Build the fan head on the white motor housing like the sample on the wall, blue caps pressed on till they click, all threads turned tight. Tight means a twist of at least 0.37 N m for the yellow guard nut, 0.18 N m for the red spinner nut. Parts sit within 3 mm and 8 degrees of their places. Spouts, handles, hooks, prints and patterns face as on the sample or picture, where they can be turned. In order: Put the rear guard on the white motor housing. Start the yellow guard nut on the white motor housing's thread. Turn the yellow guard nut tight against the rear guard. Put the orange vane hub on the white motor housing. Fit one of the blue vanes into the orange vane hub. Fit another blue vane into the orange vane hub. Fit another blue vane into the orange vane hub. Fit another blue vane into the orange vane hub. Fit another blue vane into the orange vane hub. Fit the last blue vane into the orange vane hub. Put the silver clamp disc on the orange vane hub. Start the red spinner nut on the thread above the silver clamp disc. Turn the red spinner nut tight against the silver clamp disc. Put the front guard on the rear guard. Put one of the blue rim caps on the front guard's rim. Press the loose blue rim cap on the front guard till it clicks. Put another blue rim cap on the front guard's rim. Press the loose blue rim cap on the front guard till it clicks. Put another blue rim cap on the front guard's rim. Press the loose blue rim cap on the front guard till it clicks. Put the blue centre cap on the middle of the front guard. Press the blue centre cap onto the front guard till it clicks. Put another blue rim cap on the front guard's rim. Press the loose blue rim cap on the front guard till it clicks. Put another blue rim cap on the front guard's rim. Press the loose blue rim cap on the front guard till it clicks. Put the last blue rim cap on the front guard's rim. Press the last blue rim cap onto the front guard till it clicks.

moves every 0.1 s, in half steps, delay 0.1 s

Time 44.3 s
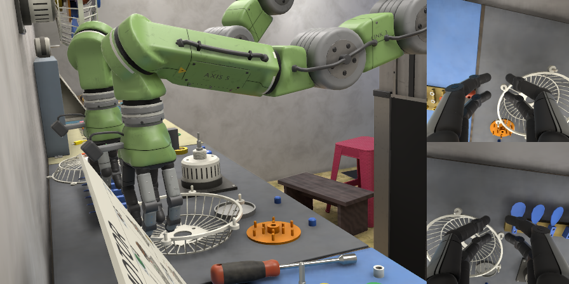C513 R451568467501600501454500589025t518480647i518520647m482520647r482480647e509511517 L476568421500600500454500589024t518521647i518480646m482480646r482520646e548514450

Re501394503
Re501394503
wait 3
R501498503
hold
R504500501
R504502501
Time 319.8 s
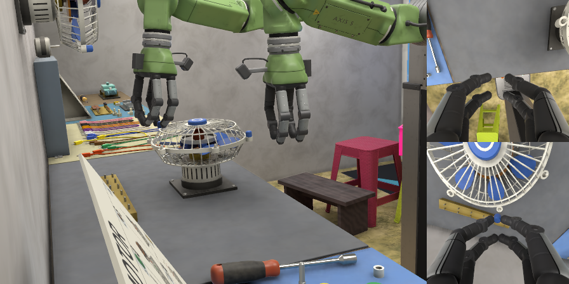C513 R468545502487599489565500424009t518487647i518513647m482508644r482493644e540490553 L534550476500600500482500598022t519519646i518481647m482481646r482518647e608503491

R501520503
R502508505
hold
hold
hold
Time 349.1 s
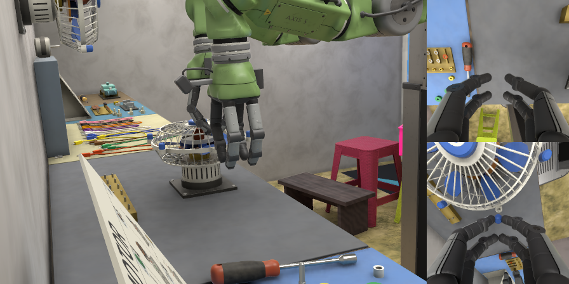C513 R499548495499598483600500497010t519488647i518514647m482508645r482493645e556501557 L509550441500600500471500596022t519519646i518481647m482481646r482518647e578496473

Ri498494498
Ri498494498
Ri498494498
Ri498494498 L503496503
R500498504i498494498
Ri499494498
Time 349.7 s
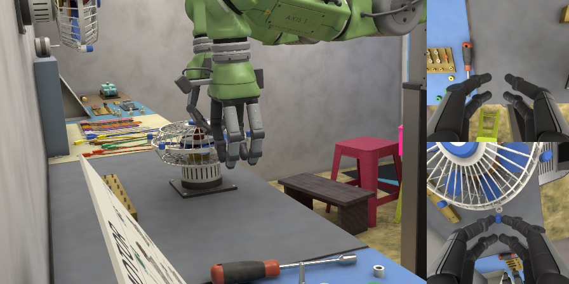C513 R499548495500598483600500498010t519488647i518514647m482509645r482492645e556501557 L509550441500600500471500596022t519519646i518481647m482481646r482518647e578496473

Ri499494498 L501498503
Ri499494498
Ri499494498
R503502503i499494498
R507510505i499494498
R507518505i499494498
R505522504i499494498
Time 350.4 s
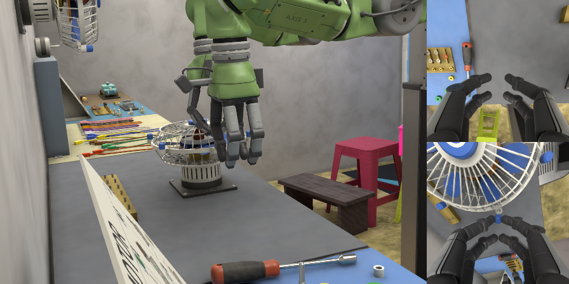C513 R499550495500598483600500498010t519488647i518514647m482509645r482492645e556501557 L509550441500600500471500596022t519519646i518481647m482481646r482518647e578496473

R503522503i499494498
R501522503i499494498
R501516503i499494498
hold
hold
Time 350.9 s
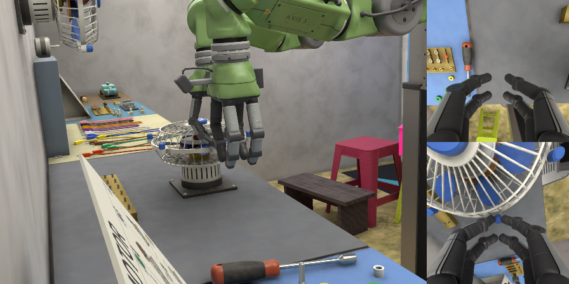C513 R499555495500599483600500498010t519488647i518514647m482509645r482492645e557503558 L509550441500600500471500596022t519519646i518481647m482481646r482518647e578496473

hold
Rt500502499i499497499
Rt500499500i500499500
Ri500501500m500501500r500499500
Rt500499500i500502500m500502500r500498500
Rt500498500i500503500m500503500r500497500
Rt500497500i500503500m500504500r500496500
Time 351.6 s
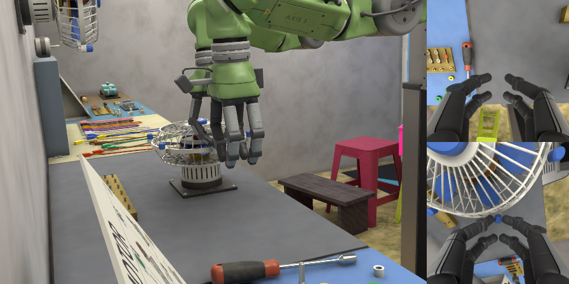C513 R500555495500598483600500498013t519487647i518516647m482510644r482491645e557503558 L509550441500600500471500596022t519519646i518481647m482481646r482518647e578496473

Rt500495500i500504500m500506501r500493501
Ri500502500m500506502r500493502
hold
Rm500503501r500496501
R504492501t499500499
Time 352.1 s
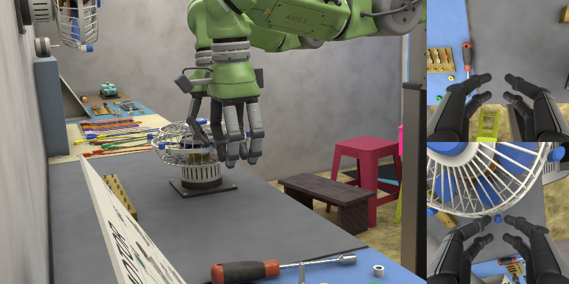C513 R500555495500598483600500498021t519482647i518519647m482517646r482483646e557503558 L509550441500600500471500596022t519519646i518481647m482481646r482518647e578496473

R506478502501500503500
R513474501505498508500m500501500
R523488502514496518500
R528502500518496524500
R530510501520496527500
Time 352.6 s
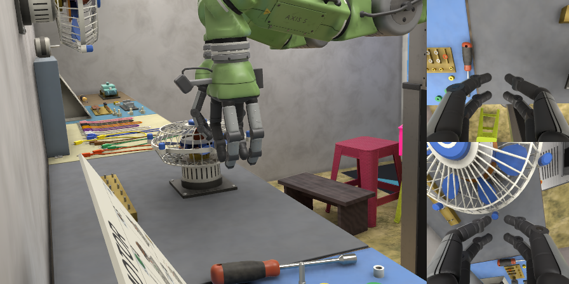C513 R502552496492599489600509500021t518482646i518519647m482518646r482482646e560503557 L509550441500600500471500596022t519519646i518481647m482481646r482518647e578496473

R523510500517496522500
R517508500511496515500
R508502501505498508500
hold
hold
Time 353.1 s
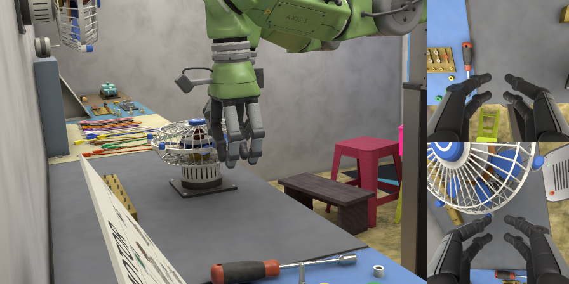C513 R506554495477597499597523504021t518482646i518519647m482518646r482482646e566505557 L509550441500600500471500596022t519519646i518481647m482481646r482518647e578496473

hold
R501504503500498500500
R503508503
R503514503
R507518505
R509526505501500498500t500500501
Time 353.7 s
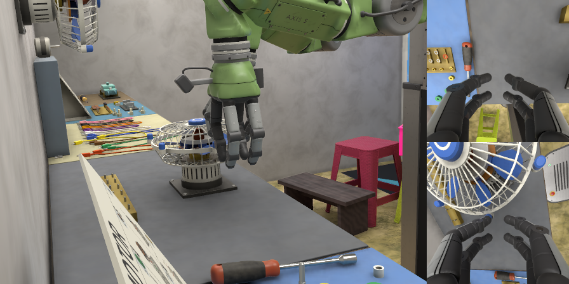C513 R506555495477597499597523505021t518482646i518519647m482518646r482482646e567506557 L509550441500600500471500596022t519519646i518481647m482481646r482518647e578496473

R508534507
R509542510
R509548510
R507548509
R506544511t501503502
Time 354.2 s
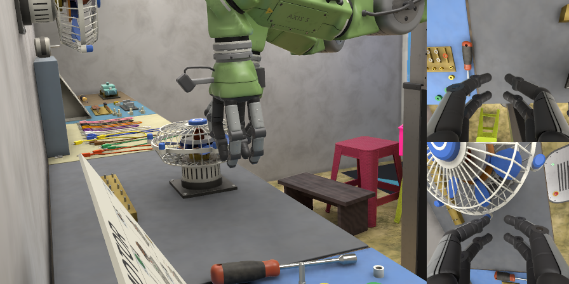C513 R507555495474596499596527505024t518479646i518519647m482518646r482482646e568507558 L510550441500600500471500596022t519519646i518481647m482481646r482518647e578496473

R503532508t501504502
R498516506t501505502
R496502505t501506501
R495490502
R499482504t500504500
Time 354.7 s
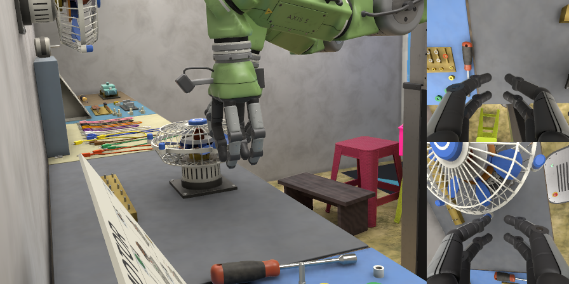C513 R506555495475597500597525505022t519481648i518519647m482518646r482482646e567506557 L509550441500600500471500596022t519519646i518481647m482481646r482518647e578496473

R503474503
R505480504t499498499
hold
R501498503t500497499
hold
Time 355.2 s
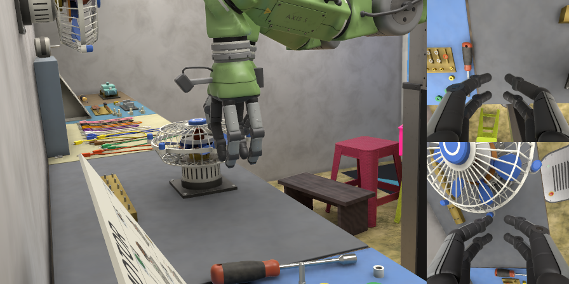C513 R506551496477597499597523505020t518483647i518519647m482518646r482482646e566504557 L509550441500600500471500596022t519519646i518481647m482481646r482518647e578496473

hold
hold
R501500503
L503498503
hold
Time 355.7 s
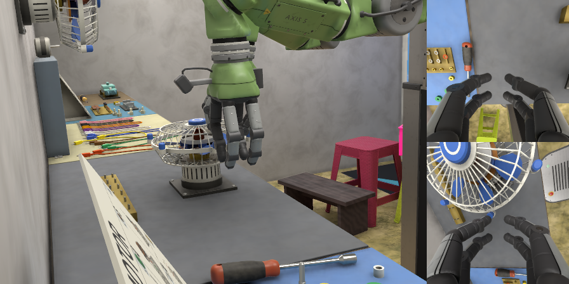C513 R506551495478597499597522505021t519482646i518519647m482518646r482482646e566504557 L509550441500600500471500596022t519519646i518481647m482481646r482518647e578496473

hold
hold
R501478503t500494500i500505499m500506500r500494500 Lt500506500i500494500m500494500r500507500
R498456510t500489500i500511499m500512500r500489500 Lt500512500i500488500m500488500r500513500
R483450538501500498500t500484500i500516500m500516500r500484500 Lt500516500i500484500m500483500r500517500
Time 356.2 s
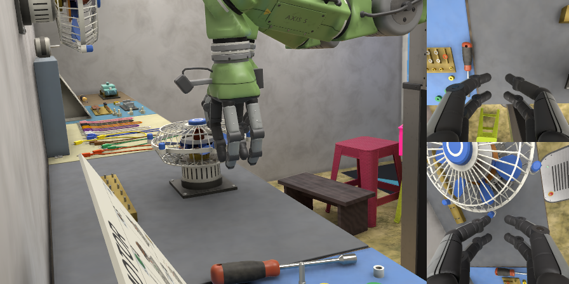C513 R506548495478597499597522505026t519479646i518521647m482521646r482479646e566504557 L509550441500600500471500596027t519522646i518479647m482479646r482521647e578496473

R468462571500500494500t500485500i500516500m500515500r500485500 Lt500514500i500485500m500485500r500515500
R458476593500500494500
R455490600500500494500r500494500
R452496602500500494500i500502500
R452496602500500494500
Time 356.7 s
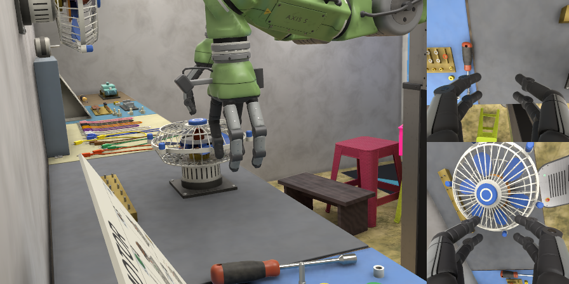C513 R497542515482598499598518505060t519462646i518538646m482537646r482463646e564501564 L509550441500600500471500596059t519538646i518462647m482463646r482537647e578496473

R453496600502500494500m500501500e482484530 Le498502499
R453496600502500494500
R452498602503500493500
R453500600503500493500
R453502600502502494500
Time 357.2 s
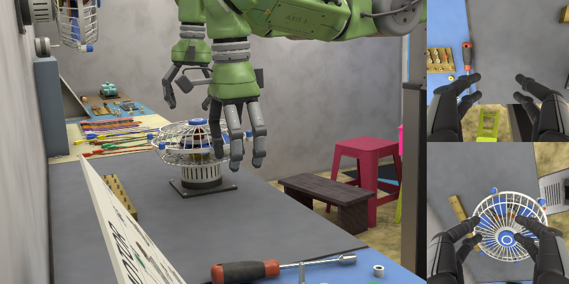C513 R484541540489599499599511506060t519462646i518538646m482538646r482462646e560498572 L509550441500600500471500596060t519538646i518462647m482462646r482538647e578496473

R455508600500502494500
R455512600500500494500
R453512600502500494500
R454512598501500496500
R454512598501500496500
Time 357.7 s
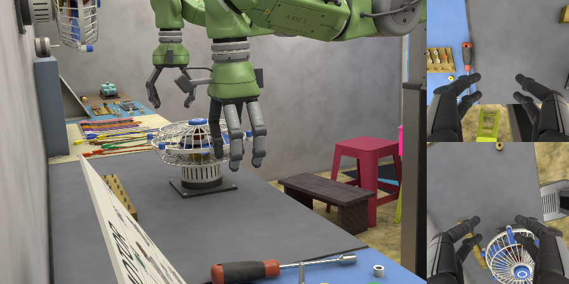C513 R472544566495600500600505505060t519462646i518538646m482538646r482462646e551496579 L509550441500600500471500596060t519538646i518462647m482462646r482538647e578496473

R456512597502500494500
R458512591502500494500
R467510573501500496500
R478506551501500498500
R488502530
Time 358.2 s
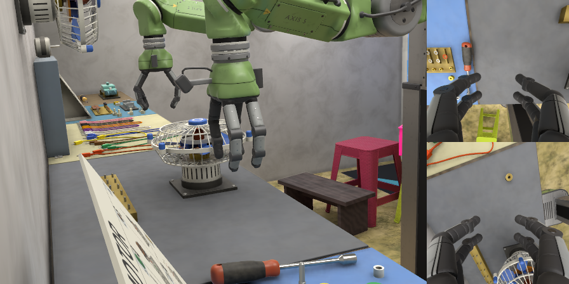C513 R461547588500600500600500505060t519462646i518538646m482538646r482462646e539492587 L509550441500600500471500596060t519538646i518462647m482462646r482538647e578496473

R494498515
hold
R502498501
hold
hold
hold
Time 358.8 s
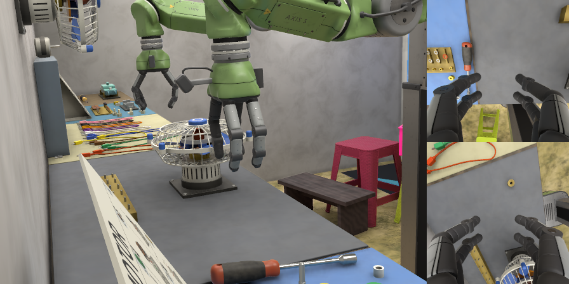C513 R460548591500600500600500505060t519462646i518538646m482538646r482462646e537491588 L509550441500600500471500596060t519538646i518462647m482462646r482538647e578496473

R503498499
R505496498 L503500499
hold
hold
R503498499 L503498499
hold
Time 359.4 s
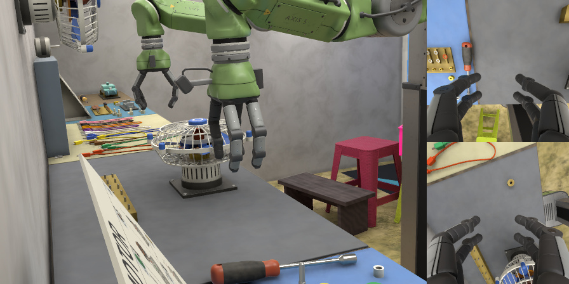C513 R460547590500600500600500505060t519462646i518538646m482538646r482462646e537491588 L509550441500600500471500596060t519538646i518462647m482462646r482538647e578496473

hold
hold
hold
hold
hold
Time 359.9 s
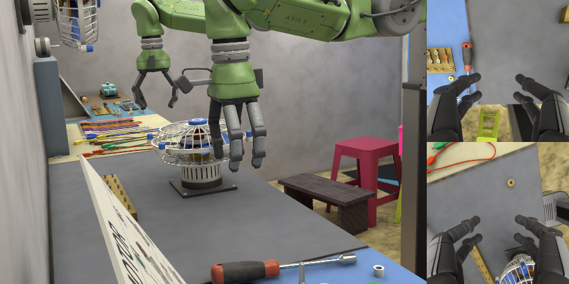C513 R460547590500600500600500505060t519462646i518538646m482538646r482462646e537491588 L509550441500600500471500596060t519538646i518462647m482462646r482538647e578496473

done
